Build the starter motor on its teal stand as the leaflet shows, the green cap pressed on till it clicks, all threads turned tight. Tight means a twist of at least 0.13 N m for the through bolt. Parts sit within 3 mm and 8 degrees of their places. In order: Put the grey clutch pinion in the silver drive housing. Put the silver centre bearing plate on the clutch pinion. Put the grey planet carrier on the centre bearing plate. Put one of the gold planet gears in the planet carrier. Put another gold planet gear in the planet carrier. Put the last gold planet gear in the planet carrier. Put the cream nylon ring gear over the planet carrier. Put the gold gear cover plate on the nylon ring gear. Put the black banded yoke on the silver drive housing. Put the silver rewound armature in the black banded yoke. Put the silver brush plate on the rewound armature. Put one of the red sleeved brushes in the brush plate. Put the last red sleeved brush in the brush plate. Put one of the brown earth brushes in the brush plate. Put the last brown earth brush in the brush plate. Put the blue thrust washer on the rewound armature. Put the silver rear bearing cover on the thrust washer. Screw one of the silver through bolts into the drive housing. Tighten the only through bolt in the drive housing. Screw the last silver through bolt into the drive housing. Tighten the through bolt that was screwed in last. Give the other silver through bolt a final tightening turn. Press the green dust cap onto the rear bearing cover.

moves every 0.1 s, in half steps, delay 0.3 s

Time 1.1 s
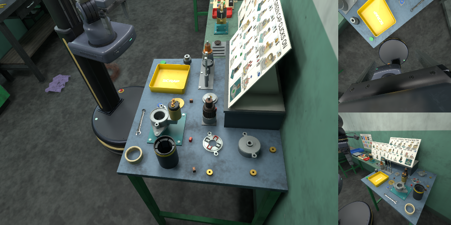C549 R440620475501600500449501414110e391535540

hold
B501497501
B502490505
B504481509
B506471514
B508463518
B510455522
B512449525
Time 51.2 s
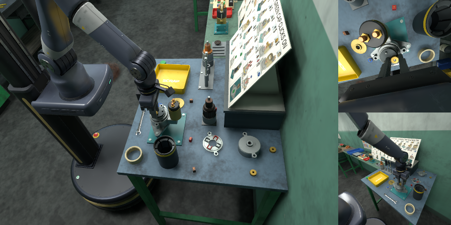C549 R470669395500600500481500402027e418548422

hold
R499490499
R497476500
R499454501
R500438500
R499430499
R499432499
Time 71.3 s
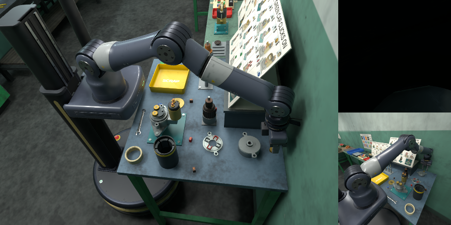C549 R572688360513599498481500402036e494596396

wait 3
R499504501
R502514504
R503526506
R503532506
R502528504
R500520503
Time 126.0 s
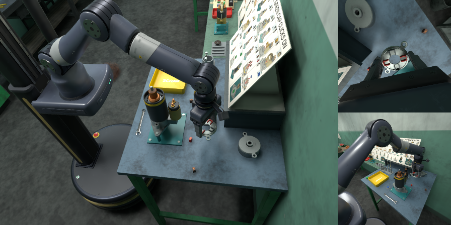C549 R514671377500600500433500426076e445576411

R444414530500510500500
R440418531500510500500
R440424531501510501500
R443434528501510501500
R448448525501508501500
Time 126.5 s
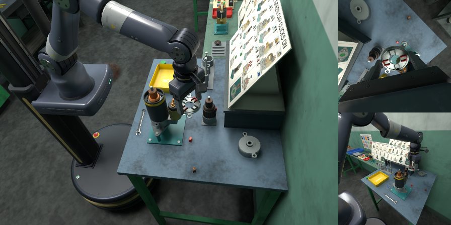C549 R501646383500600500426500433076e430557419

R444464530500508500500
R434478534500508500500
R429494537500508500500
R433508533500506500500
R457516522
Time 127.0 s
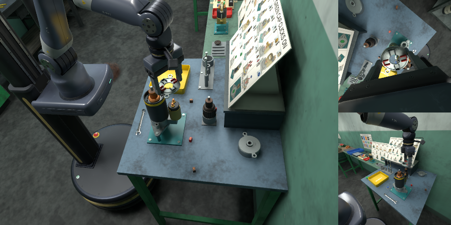C549 R486630391500600500420500440076e413545427

R479518510
R492514503
R497504500
hold
hold
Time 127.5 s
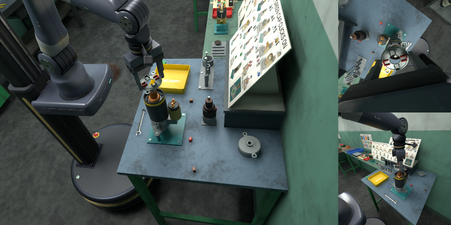C549 R472633398500600500418500443076e402540433

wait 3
R499506499
R499516499501502501500
R499526499
R499530499500500500500
R499528499
R499524501
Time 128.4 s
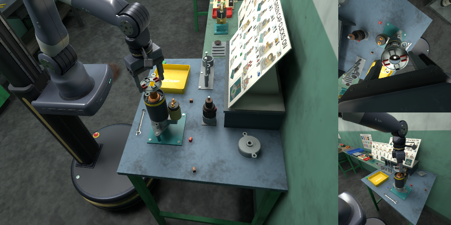C549 R472635398500600500417500444076e403540432

R499526501
R500530500
R499526499
R497516500
R497506500
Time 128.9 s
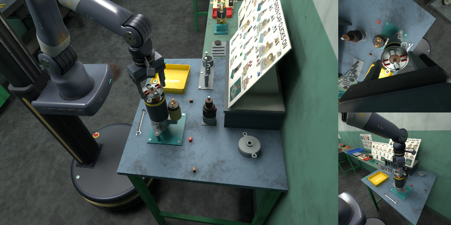C549 R472643398500600500417500444076e406541431

hold
hold
R500500500500500500510
R500500500500500500509
hold
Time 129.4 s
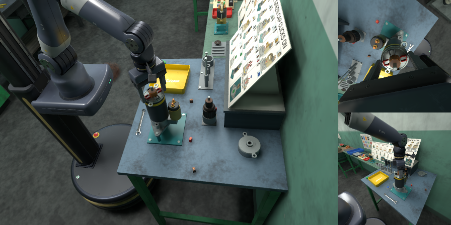C549 R472647398500600500417500444076e408542430

hold
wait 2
R499486499500502500500
R499470499500506500500
R497452500501516501500
R501440499504528501500
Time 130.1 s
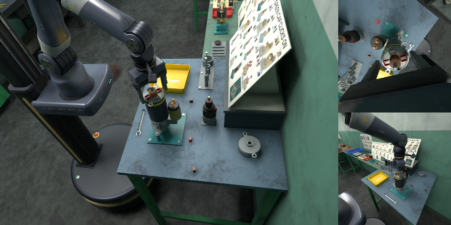C549 R472647398500600500417500444085e408542430

R512440487504536501500
R524450475504538501460
R536472462504536501460
R543494455504536501460
R546512452504536501460
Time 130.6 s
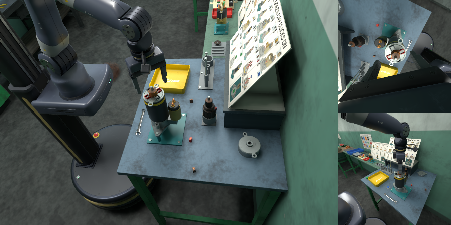C549 R473635397499600503408500461085e405541431

R546524455506536500460
R540536458506536500467
R536544462504536498500
R533548468504536498500
R529552470504536498500
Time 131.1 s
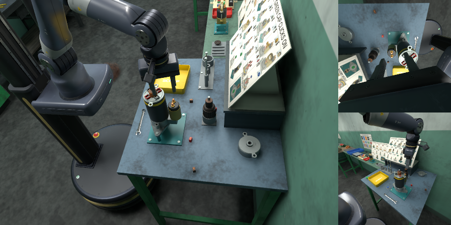C549 R485634385499600508400500495048e416547422

R529556472503536497500
R526558475503534497500
R521568484503524497500
R515582495501512499500
R509594505
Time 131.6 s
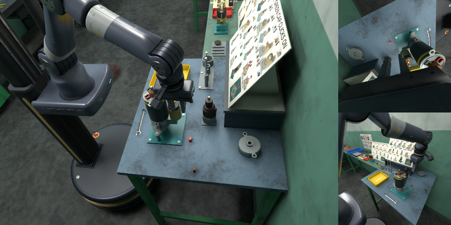C549 R494648376503599512404500529024e426557412

R506598511
R503594514
R505584513
R502558510
R500534506
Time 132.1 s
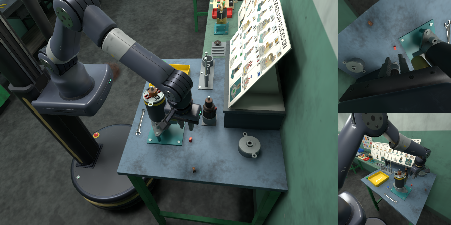C549 R499671375505599513408499540024e435567407

R499514501
hold
R499498501
hold
hold
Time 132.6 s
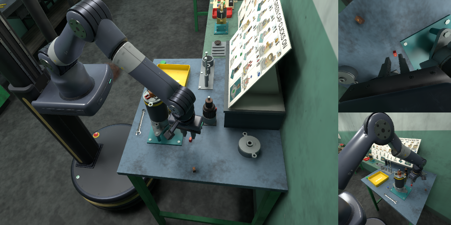C549 R499686377505599513408500540024e440574405

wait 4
R497506500
R497516500
R497530503
R497538506
R499532504
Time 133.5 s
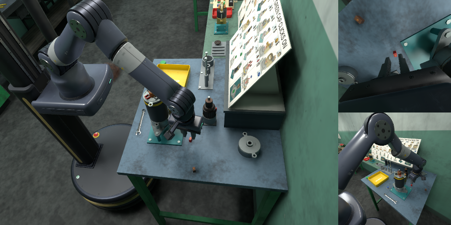C549 R499687377505599513408500540024e440574405

R499520504
R499508501
hold
hold
R499498501500502500484
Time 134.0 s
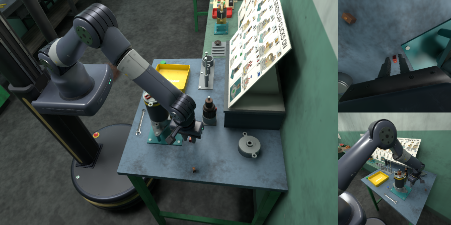C549 R499695378505599513408500540024e443579404

R499500501
hold
hold
hold
hold
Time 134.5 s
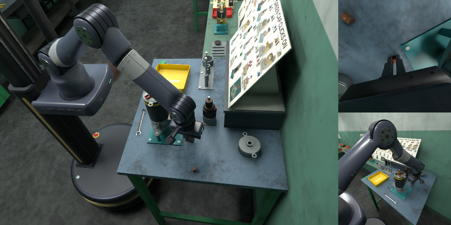C549 R499695378505599513409500541010e443579404

R497486497500492500497
R496472496500484500500
R494450494500464497500
R493434493501444499500
R491426492500434500500
R491424492499432501500
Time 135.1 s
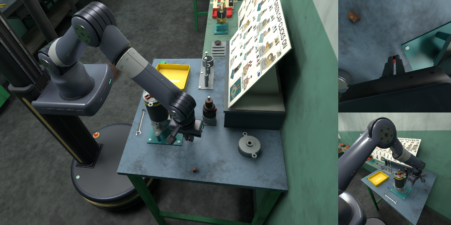C549 R499691378504599513405500532009e442578404

R491424495501432501500
R490424499501430501500
R487424507500430500500
R483428517500432500500
R479428524501432501500
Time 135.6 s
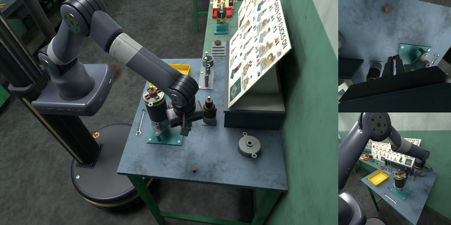C549 R497671376496599514405500470009e438570406

R475432529500430503500
R474436533501432501500
R472436535501432501500
R473438537500432500500
R473440537500432500500
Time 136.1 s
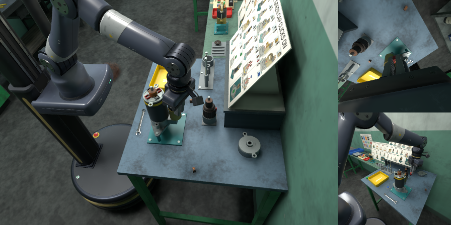C549 R492652382489599508443500418009e432560414

R471442539501432501500
R470444540501432501500
R468448545500432500500
R468456545500436500500
R474472539501448501500
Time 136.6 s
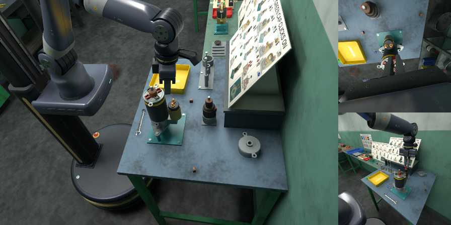C549 R485635392486599500505500400009e421549424

R479490527501462501500
R485516513500476500500
R489536503500486500500
R493538499501492501500
R496530499
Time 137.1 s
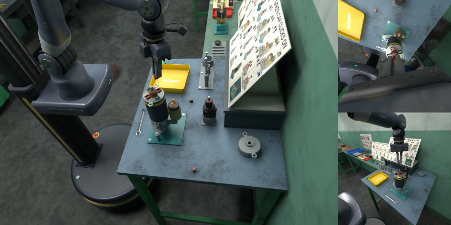C549 R478628402488599493552500414009e410542433

R497516500500500500500
hold
hold
R499500499
hold
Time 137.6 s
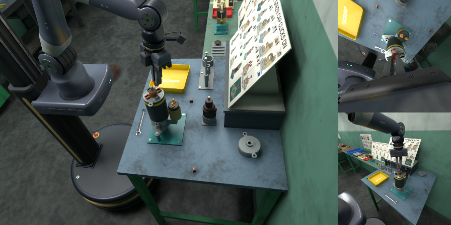C549 R477636402488599493556501417009e411543433

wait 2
R499500501
R499504501499502499500
R499508501
R499510501500502500500
R500510500
R500510500
R497510500
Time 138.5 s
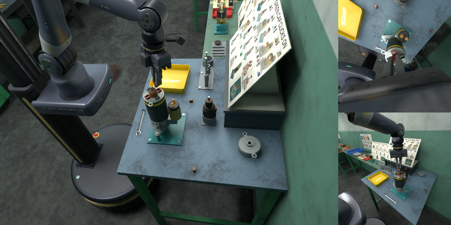C549 R477637402488599492555500417009e411543433

R497510500
R499510499
R500508500
R499510501
R497510500
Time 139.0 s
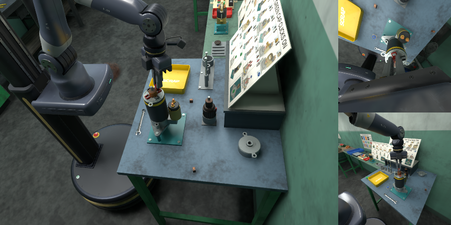C549 R477640402488599492555500416009e412543432

R499510499
R499510499
R500510500
R500508500
R499500499
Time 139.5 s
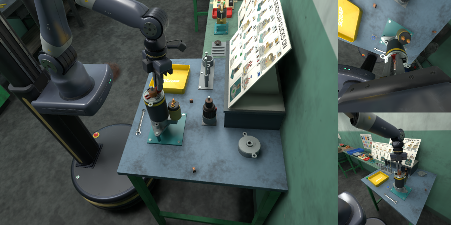C549 R477643402488599492555500416009e414544432

hold
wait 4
R499500501500500500507
hold
hold
R499498499
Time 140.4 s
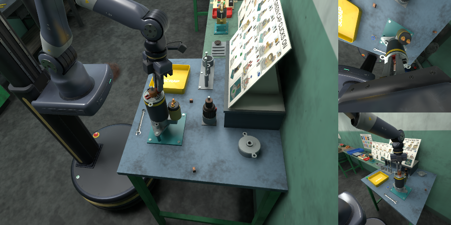C549 R477644402488599492555500416009e414544432

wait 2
R500486500
R500472500499502499500
R501458501500508494500
R504450504501514493500
R509454505501516493500
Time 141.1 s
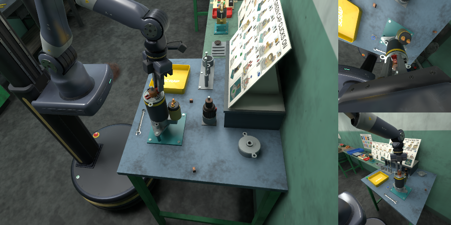C549 R477643402488599492555500416016e414544432

R513468507501514493508
R524494512501516490500
R539518518500520489500
R551540522500526486500
R558554523500530483500
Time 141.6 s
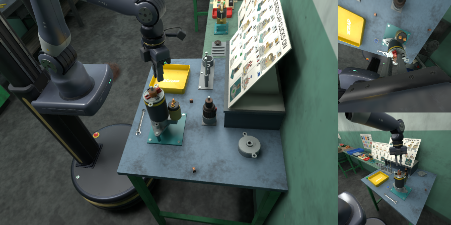C549 R479632403493600494545498411018e409542434

R559560526498532482500
R557560524497534483500
R558560523495534482500
R558560523495534482500
R557560521494534483500
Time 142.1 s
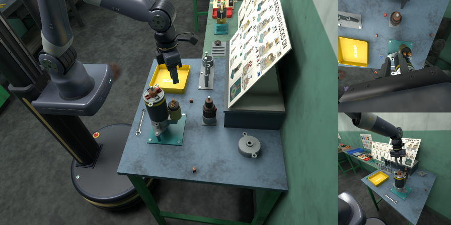C549 R493643409505600493520492402024e417545434

R557560521493532482500
R556560520491532483500
R556558520491534483500
R556560520490536485500
R553560517490534485500
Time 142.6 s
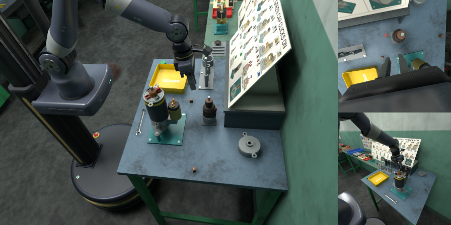C549 R510660416517597485486487402024e431553436

R547564509491526489500
R535562498494516492500
R522550491497508494500
R510532490
R501512493
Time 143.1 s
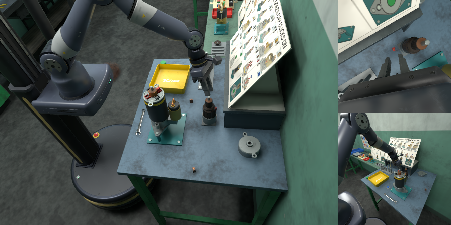C549 R524677420521593470456482412024e447568441

R500502497
hold
hold
hold
hold
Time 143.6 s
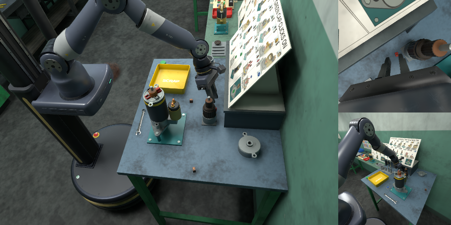C549 R528685419522592468452482414024e452574441

hold
R497506494497500506500
R497516492497502511500
R497530486498502517500
R498536482496500518500
R498534484496500513500
R498522490
R500508494
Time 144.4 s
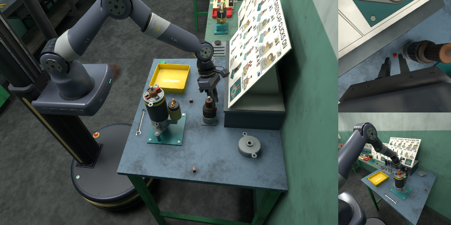C549 R528690416513593466453476415024e455579440

R500500497
hold
R497500500500500500484
hold
hold
hold
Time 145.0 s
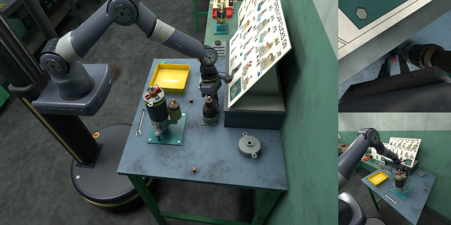C549 R528695415510593465454473415024e458584439

hold
hold
hold
hold
R499498499500500500497
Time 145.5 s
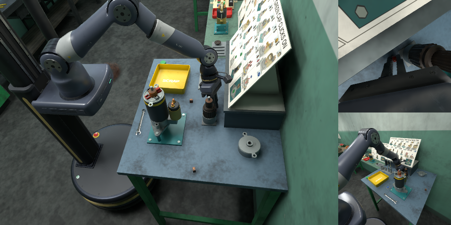C549 R528695415510593465454473415010e458584439

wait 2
R497488503501498499500
R496472510501494499500
R495446520504486498500
R489428526506478497500
R478414517506472497500
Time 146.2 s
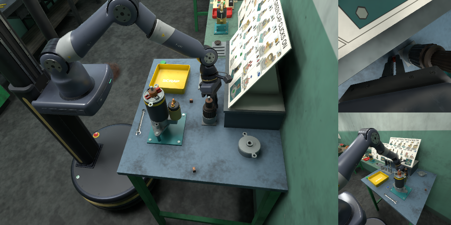C549 R528694415510593465455473415009e458584439

R463408506507468498500
R447412488508468500500
R437420476508468500500
R434424470508468500500
R431424470508466500500
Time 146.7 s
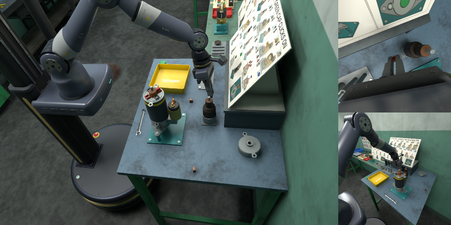C549 R523675419519594473474478406009e446566440

R431424470507466501500
R431424470509468503500
R434424470509468503500
R431424470509468503500
R431426470507468504500
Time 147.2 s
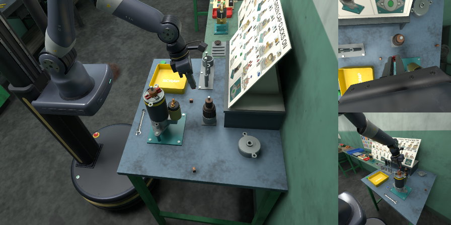C549 R506653412526596487505485401009e423548435

R431428470507468504500
R429440470507468504500
R426458468507470504500
R420480465507472504500
R419500464506472506500
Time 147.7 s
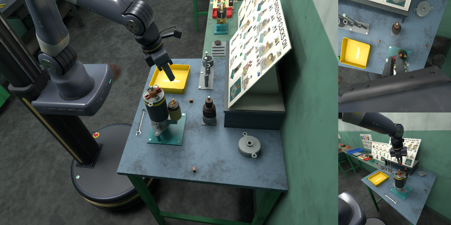C549 R488633404526597502534492406009e402539434

R440524473504476504500
R467540485503482503500
R487540496503490503500
R497530500
R501516501499500501500
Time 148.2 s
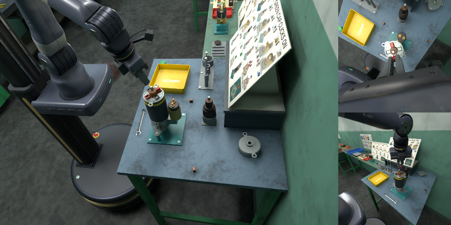C549 R468629395522597514558498418009e393537433

hold
hold
hold
hold
hold
